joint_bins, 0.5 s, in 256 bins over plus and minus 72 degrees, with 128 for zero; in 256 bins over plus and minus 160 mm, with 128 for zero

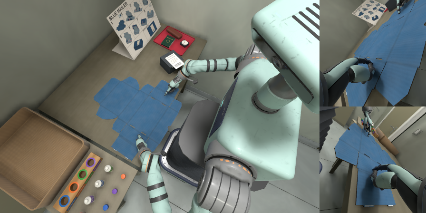R joints -4 45 -20 116 74 -56 -18, 335 -212 752, 7 9 -99, 57 81 11, 0, tips 28 66 80, 25 94 101, 4 34 54. L joints -3 46 -34 125 29 -54 37, 330 181 752, 10 -6 -99, -86 49 -11, 0, tips 28 -66 79, 25 -92 101, 4 -34 54. Torso joints 260. Base. Camera 208 285 1574, 16 -39 -91, -89 -46 5

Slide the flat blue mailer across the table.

115 130 129 138 122 133 128 0 128 128 128 127 126 129 128 128 128 109 130 129 140 114 132 128 2 128 128 128 128 128 129 128 128 128 128 128 128 128
